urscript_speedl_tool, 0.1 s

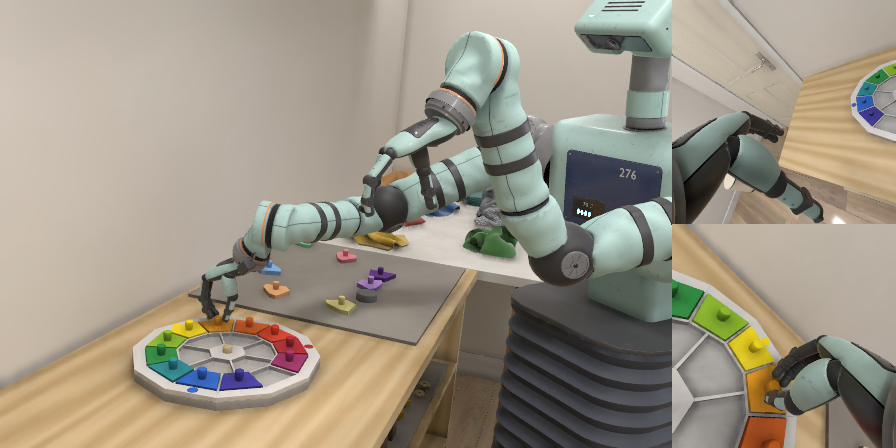R -172 459 1126, 0 100 0, -89 0 46, 14, tips 12 25 105, 20 52 105, 5 51 105. L 94 177 839, 0 100 0, 87 0 50, 81, tips 13 10 103, 18 -89 104, 3 -89 105. Base. Camera 504, 2 24 97, 100 -8 0

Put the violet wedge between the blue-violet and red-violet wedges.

speedl(in_tool([-0.060, -0.019, -0.072, -0.01, 0.00, -0.26]), a=5) # right
rq_move(170) # right
set_thumb([0.000, 0.000, 0.000]) # right
set_index([0.000, -0.016, 0.000]) # right
set_middle([0.000, 0.000, 0.000]) # right
speedl(in_tool([0.000, 0.000, 0.000, 0.00, 0.00, 0.00]), a=5) # left
rq_move(0) # left
set_thumb([0.000, 0.000, 0.000]) # left
set_index([0.000, 0.000, 0.000]) # left
set_middle([0.000, 0.000, 0.000]) # left
set_base([0.000, 0.000, 0.00])
